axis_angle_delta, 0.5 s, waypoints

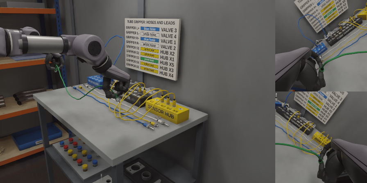R 289 -282 1028, 1 1 -100, 100 0 1, 1, tips 13 34 108, 22 56 111, 5 45 63, -12 43 55, -28 40 51. L 294 288 1028, 1 -1 -100, -100 2 -1, 2, tips 14 -33 108, 22 -55 110, 5 -45 63, -12 -43 56, -28 -40 51. Base. Camera -148 -904 1309, 62 71 -32, 76 -66 1

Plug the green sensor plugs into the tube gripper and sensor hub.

right position: 1.4 3.7 8.0; rotation: 0.88 0.34 0.32 25.9; gripper: 0.0; thumb: 0.4 1.4 -0.6; index: -0.1 -1.4 -0.9; middle: 0.0 0.0 0.0; ring: 0.0 0.0 0.0; little: 0.0 0.0 0.0
left position: 1.4 -3.7 8.0; rotation: -0.88 0.34 -0.32 25.9; gripper: 0.0; thumb: 0.3 -1.1 -0.5; index: -0.1 1.3 -0.9; middle: 0.0 0.1 0.1; ring: 0.0 0.0 0.0; little: 0.0 0.0 0.0
base: 0.0 0.0 0.0
